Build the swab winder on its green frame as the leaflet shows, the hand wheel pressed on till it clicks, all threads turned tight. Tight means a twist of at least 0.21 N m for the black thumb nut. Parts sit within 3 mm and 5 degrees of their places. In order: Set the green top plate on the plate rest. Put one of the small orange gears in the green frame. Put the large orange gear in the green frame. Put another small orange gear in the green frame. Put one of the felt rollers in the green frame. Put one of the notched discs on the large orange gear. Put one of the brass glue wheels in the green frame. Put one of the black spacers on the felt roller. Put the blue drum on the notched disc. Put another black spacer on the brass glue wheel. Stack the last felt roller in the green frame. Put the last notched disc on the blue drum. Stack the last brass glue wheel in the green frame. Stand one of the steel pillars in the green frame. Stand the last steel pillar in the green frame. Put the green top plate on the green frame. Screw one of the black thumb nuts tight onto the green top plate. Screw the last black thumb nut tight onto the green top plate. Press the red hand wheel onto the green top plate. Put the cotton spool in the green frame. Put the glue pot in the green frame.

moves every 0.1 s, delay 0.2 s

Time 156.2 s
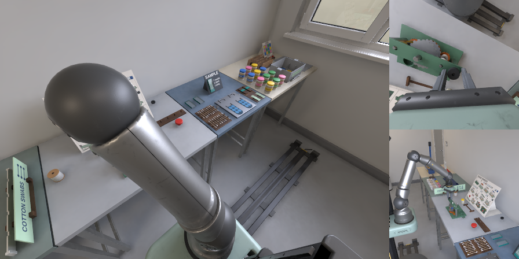C547 R422644339500600500471500404035e474532286

R500500500500446500500
R500500500500446500500
R500500500500446500500
R500500500500446500500
R500500500500445500500
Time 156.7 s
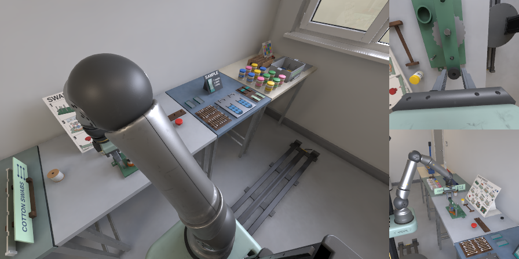C547 R422644339500600500567500425035e478532291

R500500500500446500500
R500500500500446500500
R500500500500446500500
R500500501500446500500
R500500500500446500500
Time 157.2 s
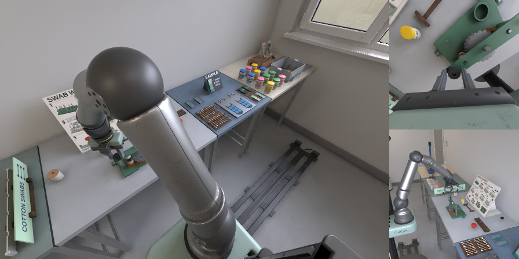C547 R422644339500600500598500519035e481531296

R500500500500446500500
R500500500501446500500
R500500500500446500500
R500500500500445500500
R500500500500446500500
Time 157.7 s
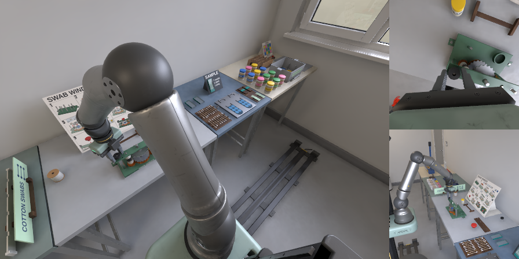C547 R422644339500600500535500594035e484532300

R500500500500446500500
R500500500500446500500
R500500500501446500500
R500500500501446500500
R500500500500446499500
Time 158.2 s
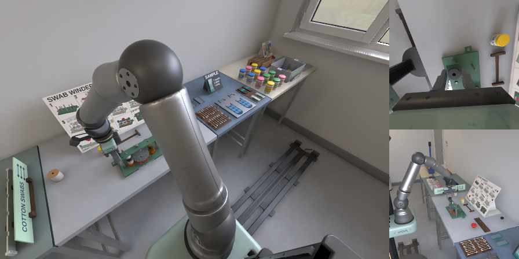C547 R422644339500600500438500578035e488532305

R500500500500446499500
R500500500500446500500e510504515
R501500500500446500500
R500500500500450500500
R499501499500469500500
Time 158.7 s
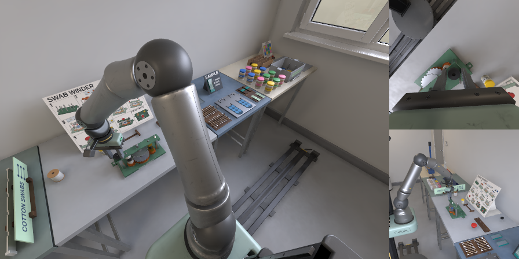C547 R422644339500600500401500487035e492534312

R500500500500489500500
hold
R500500500500500500488
hold
hold
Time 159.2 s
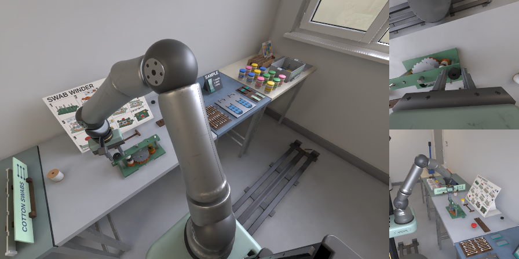C547 R422644339500600500413500450031e494535316

hold
R499500500500504500492
R500501500500523500500
R500501500500544501500
R500501500500554500500
R500501500500555500500
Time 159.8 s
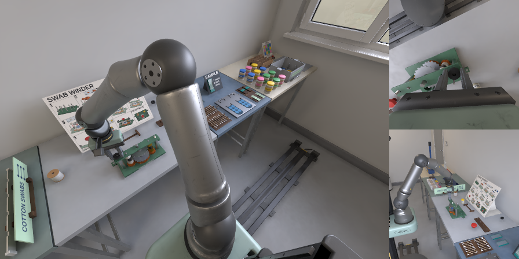C547 R422644339500600500404500472029e493535315

R500501500500554501500
R500501500500555501500
R500501500500555501500
R500500500500555500500
R500500500500555500500
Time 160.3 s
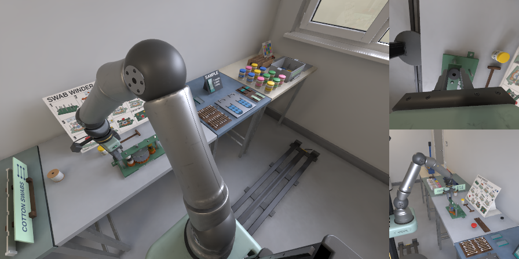C547 R422644339500600500427500569029e489533308

R500501500500555500500
R501501500500555500500
R501501500500555500500
R501501499500555500500
R501501499500554500500
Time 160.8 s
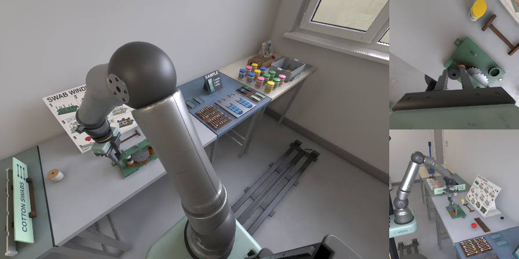C547 R422644339500600500523500597029e485532302

R500501499500554500500
R500501499500555500500
R500501499500555500500
R500500499500555500500
R500500499500554500500
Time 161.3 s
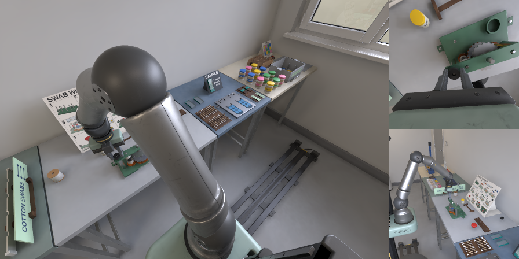C547 R422644339500600500595500530029e482532298

R500500499500554500500
R500501499500555500500
R499501499500555500500
R499501499500555500500
R499501499500555500500
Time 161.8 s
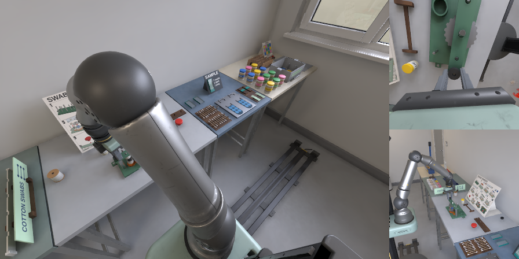C547 R423644339500600500574500433029e479532293

R499501499500555500500
R499501499500554500500
R499501499500554500500
R499501500500551500500
R499501500500532500500
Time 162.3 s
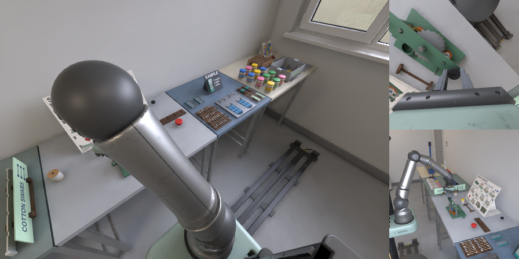C547 R423644339500600500480500402029e475532288

R499501500500511500500
hold
hold
R499500500500500500510
R499500500500500500506
hold
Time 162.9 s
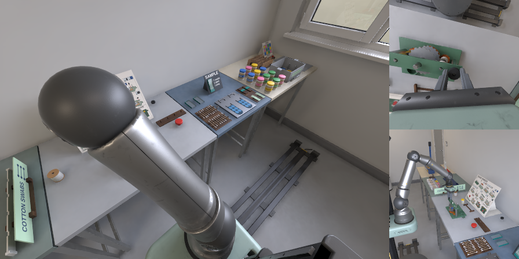C547 R423644339500600500444500417029e473533285

hold
R500501500500487500500
R500501500500465500500
R500500500500451500500
R500499500500447500500
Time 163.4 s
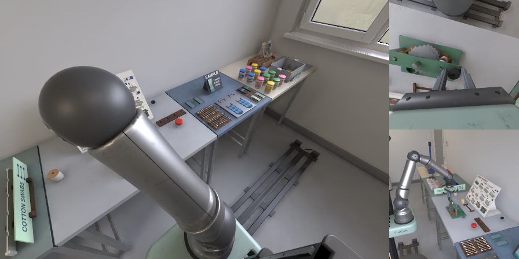C547 R422644339500600500450500413035e473533286

R500500500500446500500
R500500500500445500500
R500500500500446500500
R500500500500446500500
R500500500500446500500
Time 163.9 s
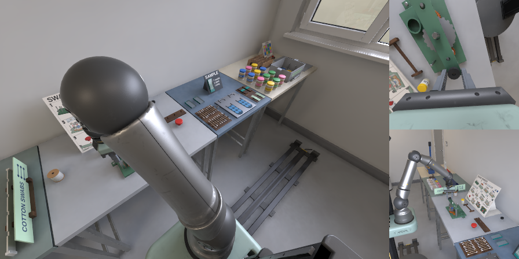C547 R422644339500600500545500411035e477532290

R500500500500446500500
R500500500500446500500
R500500500500446500500
R500500500500446500500
R500500500500446500500
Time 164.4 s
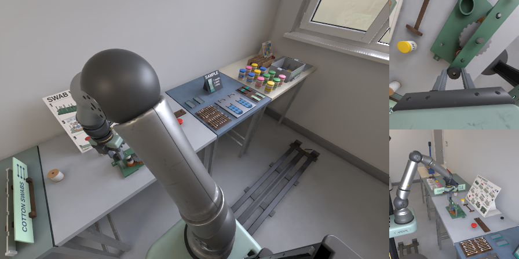C547 R422644339500600500600500492035e480532295

R500500500500445499500
R501500500500446499500
R500500500500446500500
R500500500500446500500
R500500500500446500500
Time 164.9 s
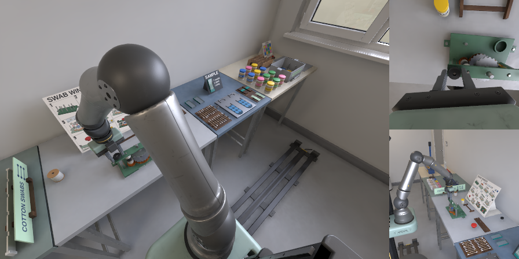C547 R422644339500600500558500581035e484532300

R500500500500446500500
R500500500500446500500
R500500500500446500500
R500500501500446500500
R500500500500446500500
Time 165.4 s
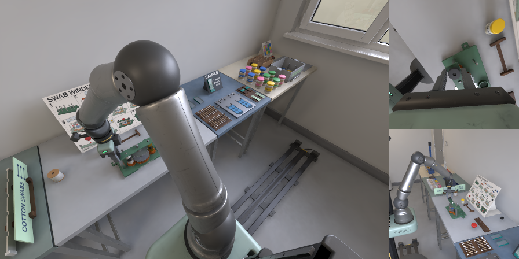C547 R422644339500600500460500592035e487532305

R500500500500445500500
R500500500500446500500e509504515
R500501500500446500500
R500501500501446500500
R500500500501458500500
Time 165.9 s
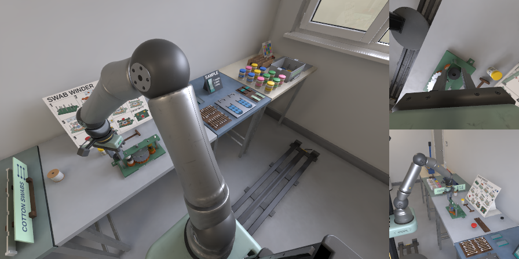C547 R422644339500600500401500513035e491534311

R500500500500480500500
hold
hold
R500500500500501500488
hold
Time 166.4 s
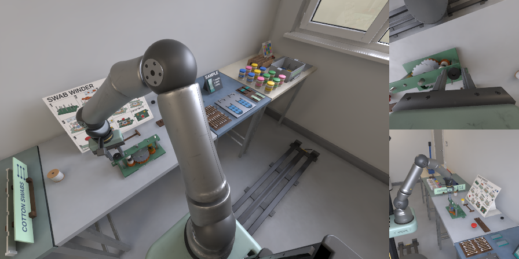C547 R422644339500600500410500456035e494535315

hold
hold
R500500500500512500500
R500500500500534500495
R500500500500549500500
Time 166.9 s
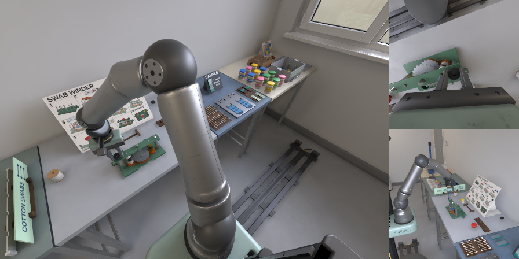C547 R422645339500600500410500456027e494535315

R500500500500554500500
R500500500500554500500
R500500500500554500500
R500500500500554500500
R500500500500555501500
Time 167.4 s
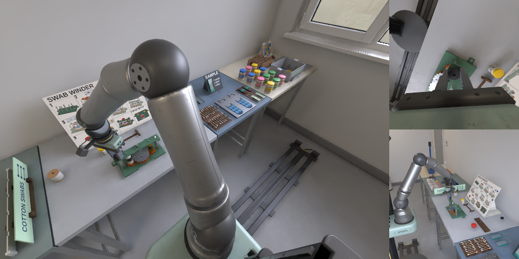C547 R422645339500600500408500539027e490533309

R500500500500555501500
R500500500500554500500
R500500500500554500500
R500500500500554500500
R500500500500554500500
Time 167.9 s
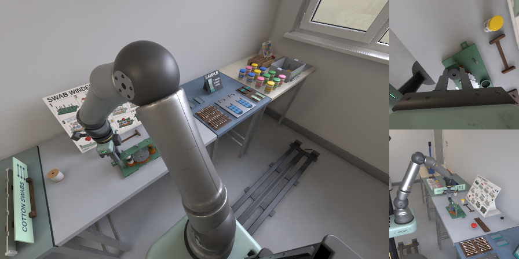C547 R422645339500600500486500599027e486532304

R500500499500555500500
R500500499500554500500
R500500499500554500500
R500500499500554500500
R500500499500554501500
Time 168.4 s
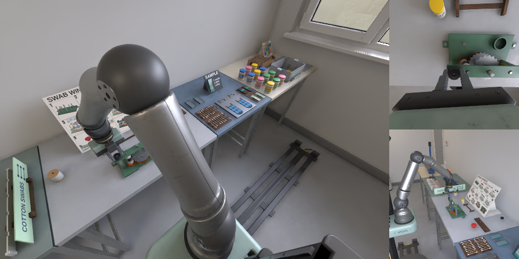C547 R422645339500600500578500563027e483532299

R500500499500554501500
R500500499500555501500
R500500499500555501500
R500500499500554501500
R500500499500554501500
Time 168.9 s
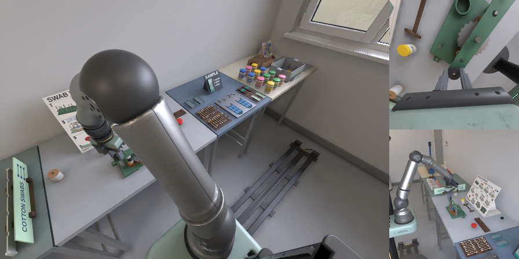C547 R423645339500600500594500466027e479532294

R499500499500554500500
R499500499500554500500
R499500499500554500500
R499500499500555500500
R499500500500555500500
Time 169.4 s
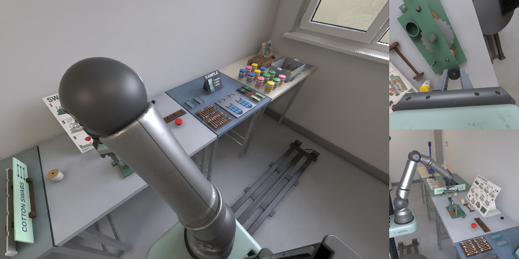C547 R422645339500600500519500402027e476532289

R499500500500542500500
R499500500500520500500
hold
hold
R499500500500499500510
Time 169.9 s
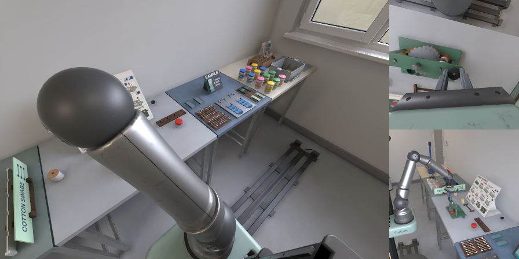C547 R422645339500600500443500418027e472533285

R499500500500499500508
R500500500
hold
R501500500500497500500
R500500500500478500500
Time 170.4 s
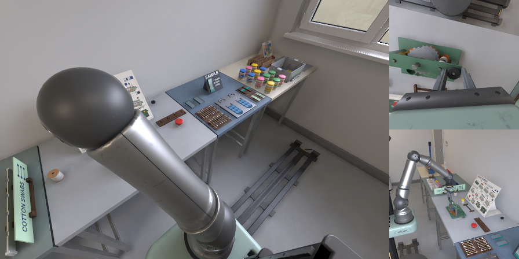C547 R422645339500600500443500418035e472533285

R500500500500458500500
R500500500500450500500
R500500500500449500500
R500500500500448500500
R500500500500448500500
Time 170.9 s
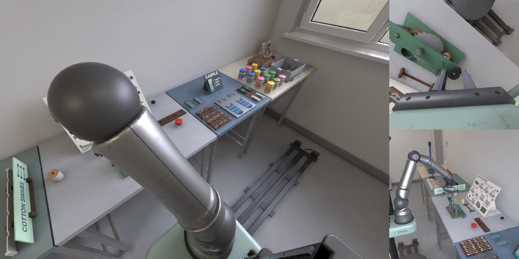C547 R422645339500600500491500400035e474533288

R500500500500449500500
R500500500500448500500
R500500500500448500500
R500500500500449500500
R500500500500449500500
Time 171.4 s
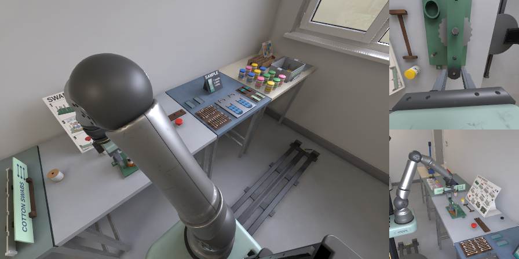C547 R422645339500600500578500437035e478532292

R500499500500448500500
R500499500500448500500
R500500500500448500500
R500501500500448500500
R500500500500449499500
